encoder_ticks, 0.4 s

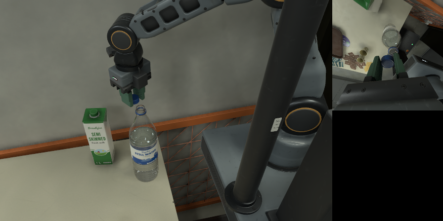R joints -67 14 107 0 59 -147, 221 389 359, 0 0 -100, 56 -83 0, 31. Torso joints 580. Camera -385 417 850, 73 -14 -67, -20 -98 -1
1281,2212,3260,2049,2719,380,31,580

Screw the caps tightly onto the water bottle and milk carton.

1293,2190,3280,2047,2724,172,0,580
